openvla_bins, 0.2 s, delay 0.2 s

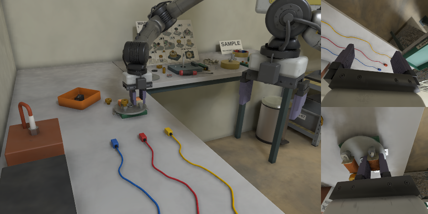R -83 -26 925, -1 91 40, 91 -16 39, 23. L 227 -7 529, -1 91 41, 74 28 -61, 94. Base. Camera 396, 1 -91 -41

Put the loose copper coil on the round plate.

128 128 128 128 128 128 101 128 128 128 128 128 128 255 128 128 128
